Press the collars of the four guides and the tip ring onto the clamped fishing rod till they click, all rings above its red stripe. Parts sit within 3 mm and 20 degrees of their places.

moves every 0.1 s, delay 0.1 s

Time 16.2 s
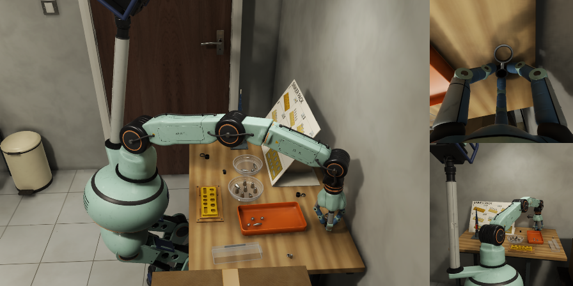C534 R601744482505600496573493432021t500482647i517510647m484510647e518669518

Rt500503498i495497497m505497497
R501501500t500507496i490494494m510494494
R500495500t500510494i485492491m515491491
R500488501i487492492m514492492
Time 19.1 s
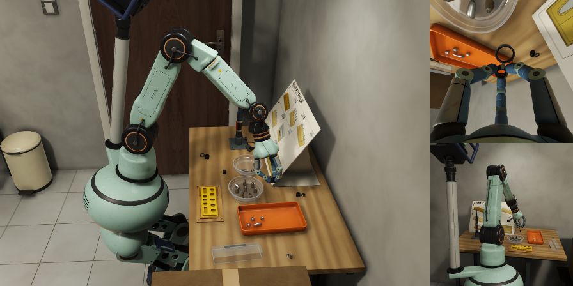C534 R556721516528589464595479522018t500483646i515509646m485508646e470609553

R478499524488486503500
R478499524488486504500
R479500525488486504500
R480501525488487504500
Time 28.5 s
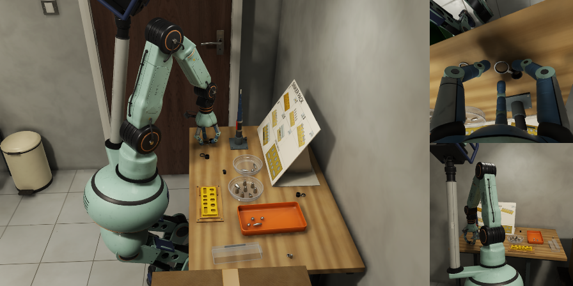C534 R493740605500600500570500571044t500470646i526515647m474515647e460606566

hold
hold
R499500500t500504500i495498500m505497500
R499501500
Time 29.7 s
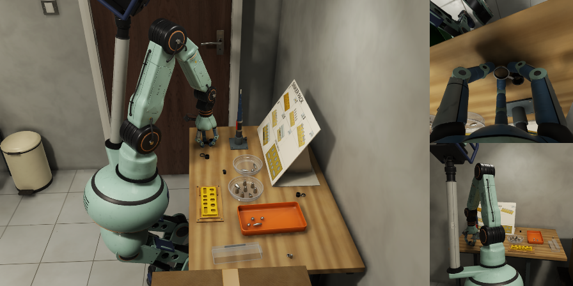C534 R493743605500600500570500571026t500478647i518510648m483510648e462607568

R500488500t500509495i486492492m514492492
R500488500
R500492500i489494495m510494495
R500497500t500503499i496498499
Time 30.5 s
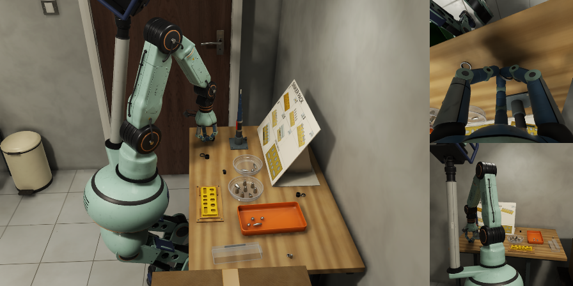C534 R493738605500600500570500571001t500488643i506503642m494503642e458606564

R499501500490499490500m499501502
R499500501488499488500t500501500i499500500m501500500
R500500501488499488500t500501502i500500503m500500503
R500501501490499490500m500500502
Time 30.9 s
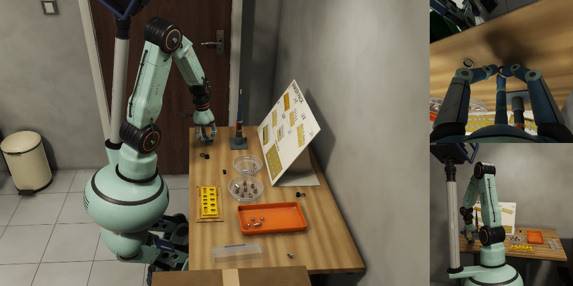C534 R493738605512599488569500572007t500485645i509505644m492504644e458606567

R500501501495500495500t500502502i499499502m501499502
Rt500504500i496498500m504498500
Rt500505500i495497500m504498500
Rt500505500
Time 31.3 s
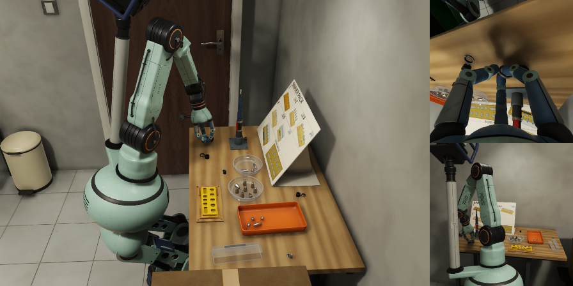C534 R493738605521596480569500573005t500487647i508505647m492504647e459607571

R500501500t500493500i508505499m491506499
R500504500t500478499i519511499m481512499
R500506500t500477498i520512498
R500506500t500487499i514508499
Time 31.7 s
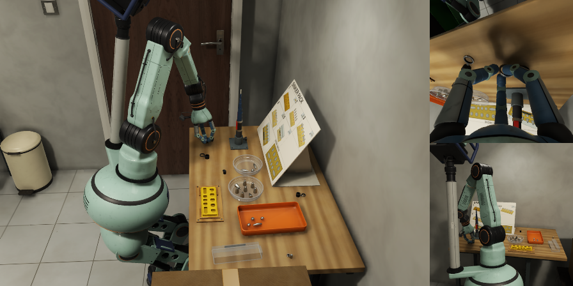C534 R493739605521596480569500573016t500482647i513507647m487508646e459608571

R500504500t500498500i506503500m494503500
R500502500
Ri500500501
hold
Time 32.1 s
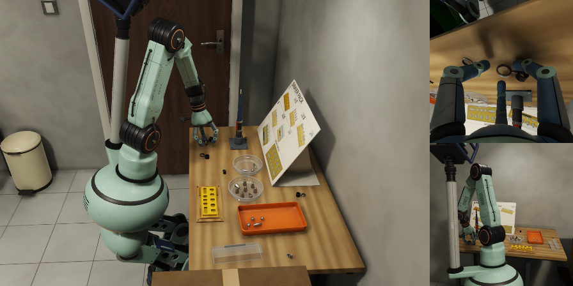C534 R493741605521596480569500573044t500469646i526515646m474515647e460608573

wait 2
R500498500501500501500
R500491500504500505500
R500484499508500508500
R501481498510500509500
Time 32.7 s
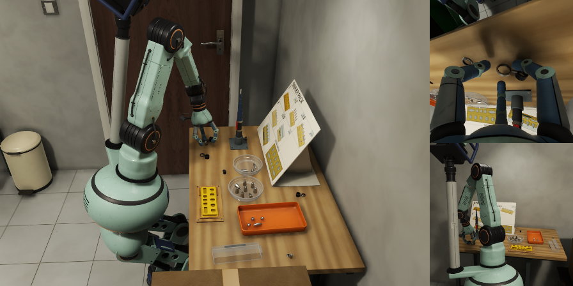C534 R493740605519596481569501573044t500470646i526515647m474515647e459607570

R501482499509500509500
R501490501
hold
hold
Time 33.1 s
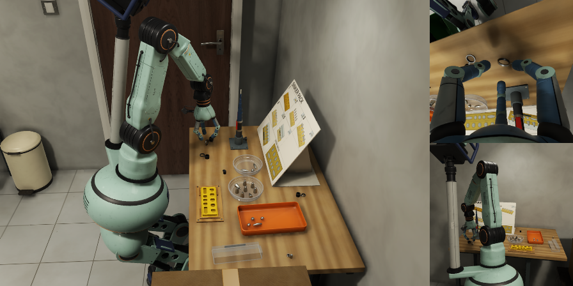C534 R493732605507600494569500572044t500470646i526515647m474515647e455604561

hold
R504497500503506498500
R508494501505512495500
R509494501506516494500
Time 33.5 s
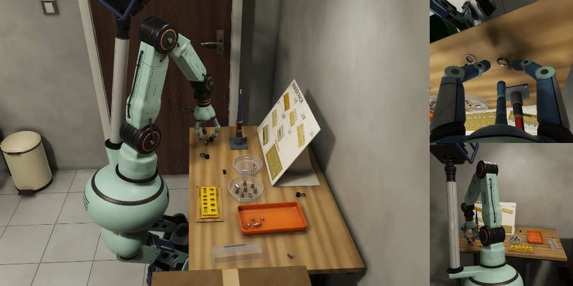C534 R494732606508600495571498570044t500470646i526515647m474515646e455604561

R509495502506517494500
R510495502507517494500
R510497502507516495500
R508501502507516495500
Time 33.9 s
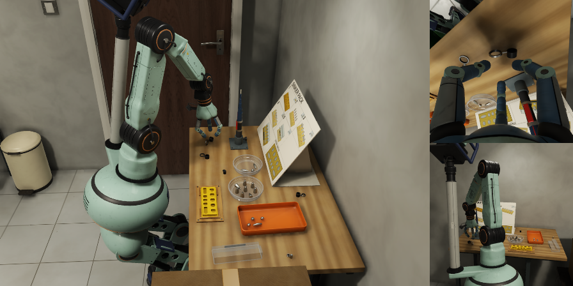C534 R498729607516599501585486550044t500470646i526515647m474515647e452603558

R507506502507515495500
R505510501505510497500
R502512500502504499500
R500509500
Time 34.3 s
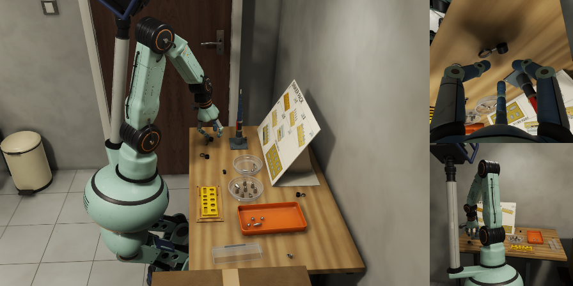C534 R501732608522597507593477530044t500470646i526515647m474515646e453603559

hold
hold
hold
hold
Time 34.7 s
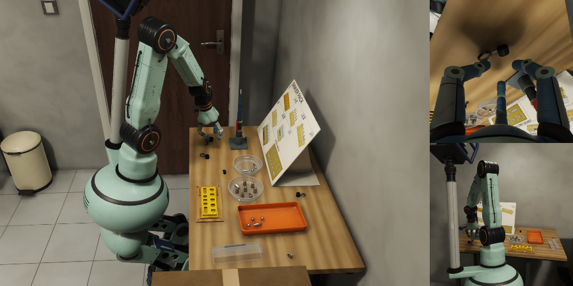C534 R501734608523597507593476529044t500470646i526515647m474515647e454604560

R501501499
R501502499
hold
R500501500
R500501500
R500501500
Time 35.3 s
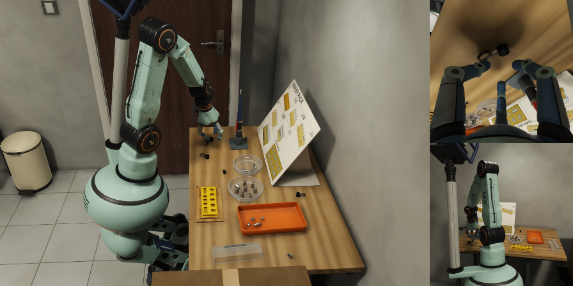C534 R502734607523597507593476529044t500470646i526515647m474515646e454604560

R500501500
R500502500
hold
R500501500
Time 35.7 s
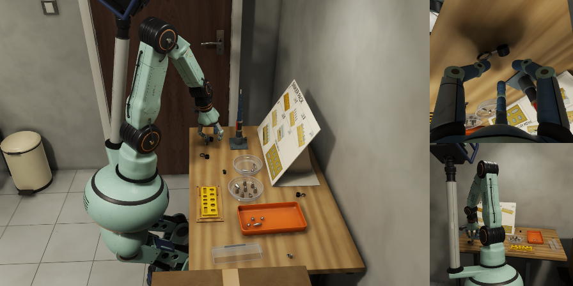C534 R502735607523597507593476529044t500470646i526515647m474515646e455604561

R500501500
hold
R500501500
R500501500
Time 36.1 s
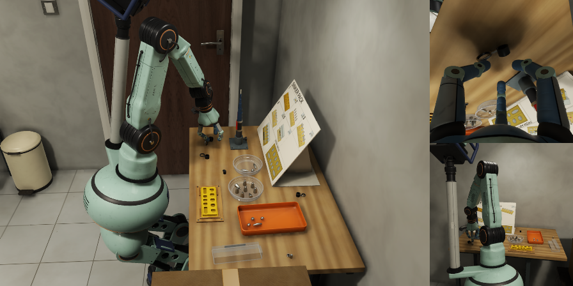C534 R502735607523597507593476529044t500470646i526515647m474515646e455604561

R500501500
R500501500
hold
hold
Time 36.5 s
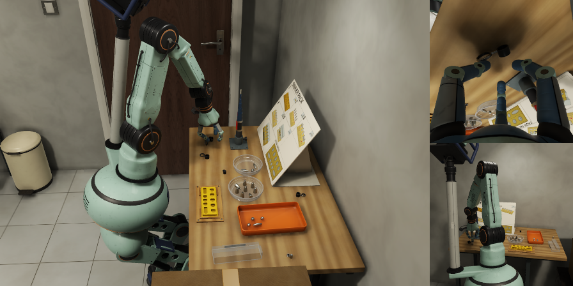C534 R502736607523597507593476529044t500470646i526515647m474515647e456605561

R499500501
R497499501
R497500501
R497500501
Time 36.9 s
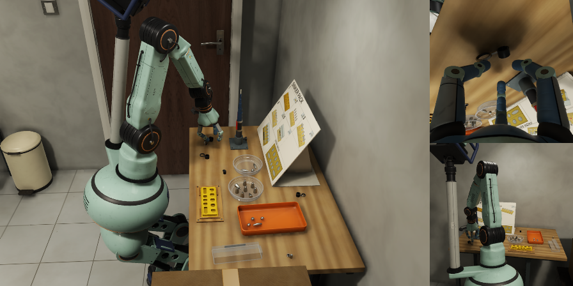C534 R501736608523597507593476529044t500470646i526515647m474515647e455604561

R498501501
R498501501
R497501501
R497500501
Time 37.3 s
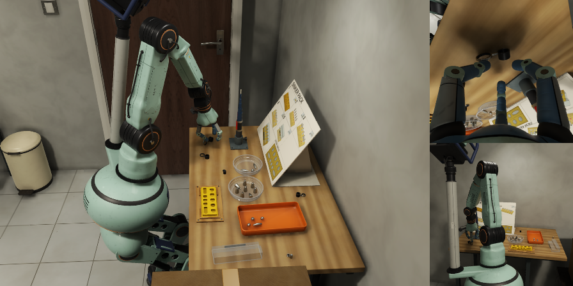C534 R500736608523597507593476529044t500470646i526515647m474515646e455604562

R498501501
R498501501
R498501501
R498501501
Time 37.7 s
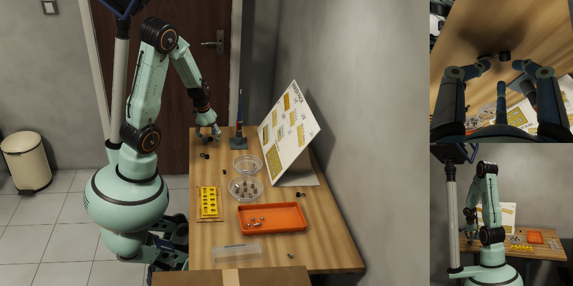C534 R499736608523597507593476529044t500470646i526515647m474515646e455604562

R498502501
R498502501
R498501501
R498501501
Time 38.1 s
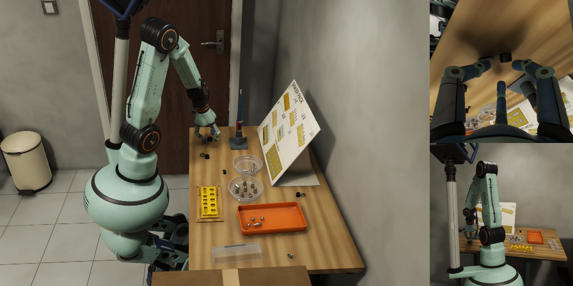C534 R498737609523597507593476529044t500470646i526515647m474515647e456605562

R498502501501501499500
R498502501
R498502501500500500500
R498502501
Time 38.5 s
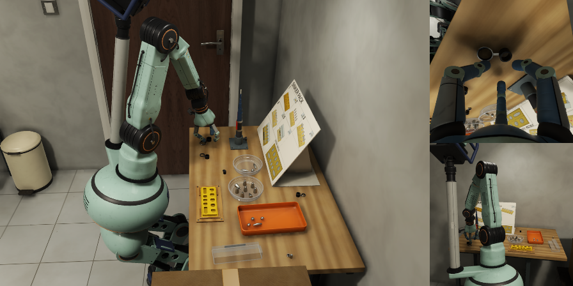C534 R497738609524597508593475528044t500470646i526515647m474515647e456605563

R498502501
R498503500
R499503500
R499502500
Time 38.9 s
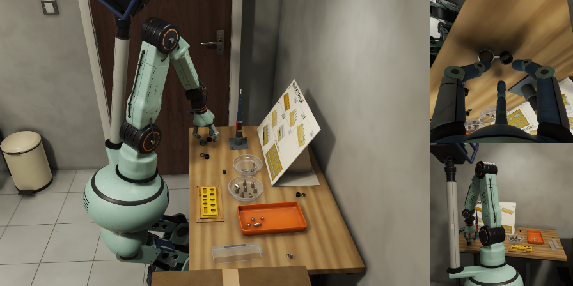C534 R496739610523597507593476528044t500470646i526515647m474515646e456605563

R499502500
R499501500
R499494501500500501500
R500487501499500503500
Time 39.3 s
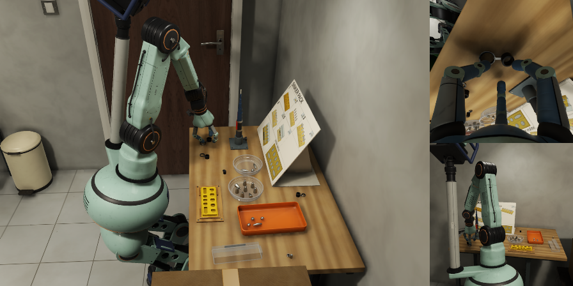C534 R496740610523597507593476528044t500470646i526515647m474515647e457605564

R500483503497500508500
R500482508496500513500
R499486514496500514500
R498490515497500513500
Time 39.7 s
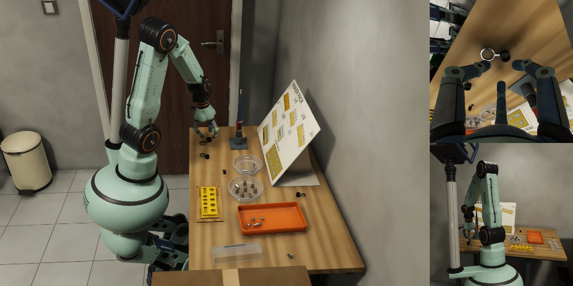C534 R496733611513599504595487529044t500470646i526515647m474515647e455604562

R499494510498500508500
hold
hold
hold
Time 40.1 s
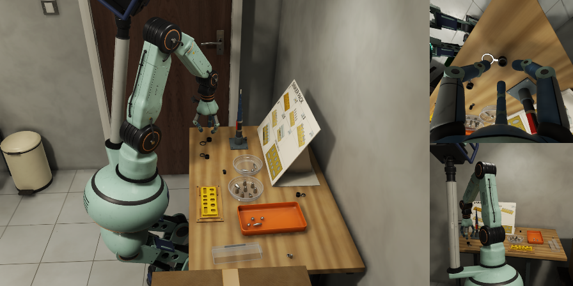C534 R495730615500600500596500529044t500470646i526515647m474515647e458606565

R501503499500507500500t500501500i497499499m502499499
R502506499500514500500t500504499i493496498m506496498
R503507500500517500500t500501500i498499499m502499500
R502506500500518500500t500504499i495497498m505497499
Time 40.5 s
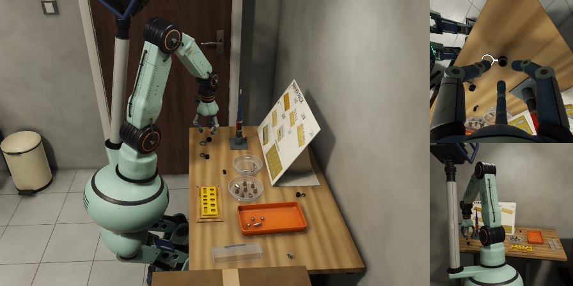C534 R495731615500600500598500519040t500471646i524514646m476514646e458606565

R501506499500518500500t500500501i500500501m499501501
R501506499500518500500t500504499i495497499m504498499
R501506500500518500500t500500501i501500500m501500500
R501507500500518500500t500504498i495497498m506497498
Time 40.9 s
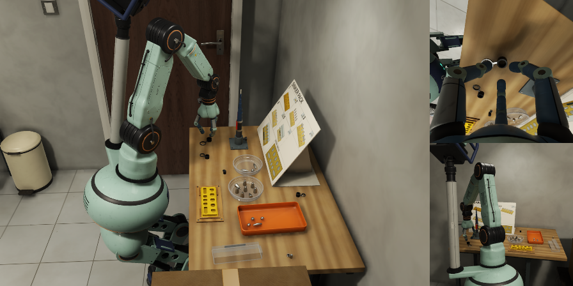C534 R496734615500600500600500492034t500474646i520512646m478512646e460607567

R500508500500517500500t500499501i503502501m498501501
R500510500500515500500i503502502
R500514500500509500500
R500517500
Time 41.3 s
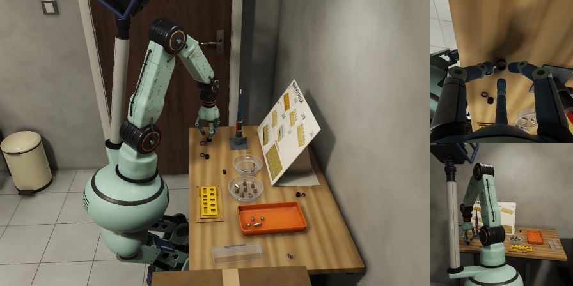C534 R496738615500600500594500467033t500474646i520512646m480512646e462608569

R500511500
R500503500
hold
hold
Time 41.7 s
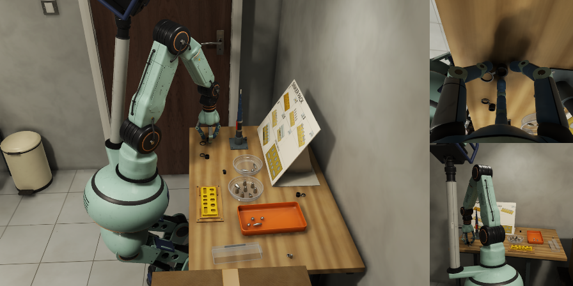C534 R496742615500600500593500464036t500474647i522513647m478513646e465610572

R501502501t500505500i495497500m503498500
R500503501
Rt500505500m504498500
Rt500505500i495497500m504498500
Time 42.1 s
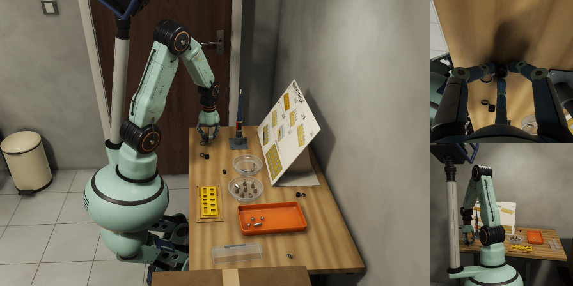C534 R496743615500600500593500464028t500478647i518511647m480511646e465610573

Rt500505500i495497500m504498500
Rt500505500i495497500m504498500
Rt500501500i499499499m500499500
R500499500t500505497i494496496m505497497
R500492500t500509495i489493493m510494494
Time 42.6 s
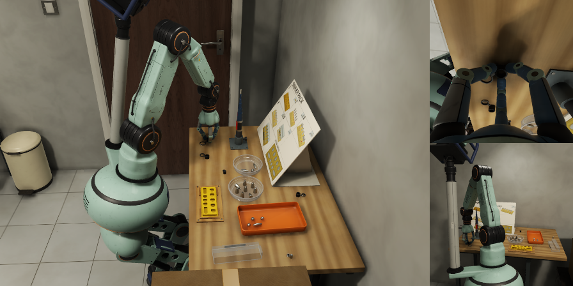C534 R496743615500600500593500464021t500482647i515509648m483510647e465610573

R500483500t500511494i486492492m514492492
R500478500t500510495m513492493
R500478500
R500487500
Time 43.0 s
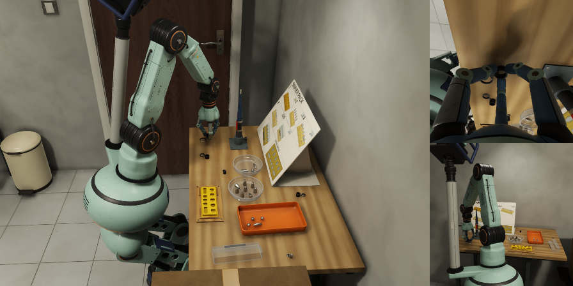C534 R496737615500600500593500464018t500483646i514508646m484509646e461608569

R500495500t500506498i491496496m509495496
hold
hold
R501491500500502500500t500507497
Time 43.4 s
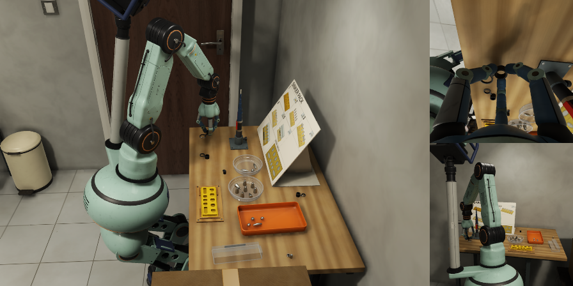C534 R496733615500600500593500464019t500483646i514508646m484509646e460607567

R502480500500504500500
R504469499501506500500
R506461499500508501500
R509455500500510501500
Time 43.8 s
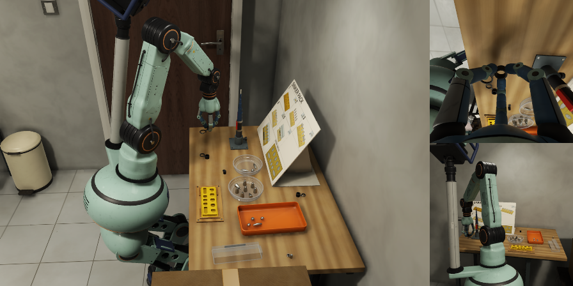C534 R497725615500600500591500459019t500483646i514508646m484509646e456605562

R511452500500512500500t500509496i489495495m511493495
R512452500499513500500t500510496i487494494m512493494
R514452500499513500500t500510495i487493493m513492493
R515452500500513500500
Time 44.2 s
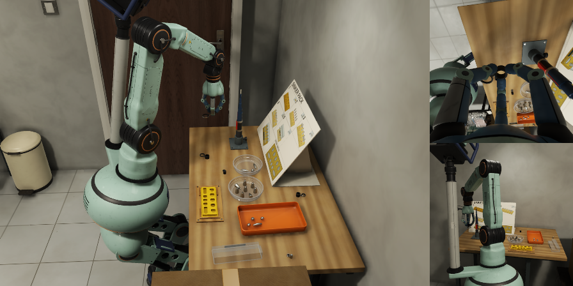C534 R502704615500600500583500444018t500483646i514508646m484509646e450603555

R516452499500513501500
R517454498499513501500
R520455498499513500500
R524458496500512500500
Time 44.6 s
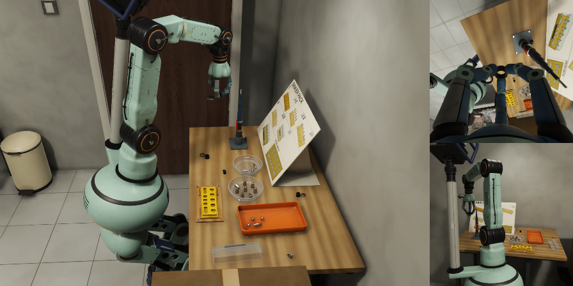C534 R507686615500600501572501431018t500484646i514508646m484509646e448602553

R528462494500512500500
R532473491499511500500
R534485489499509500500
R528497491500506500500
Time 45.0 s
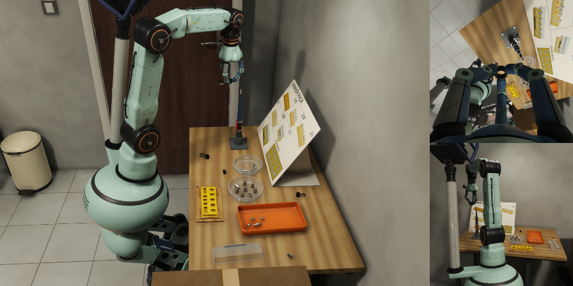C534 R520667612500600501556501417018t500484646i514508646m484509646e452603557

R518504493500504500500
R509504497
R503502499
R500501500499500499500
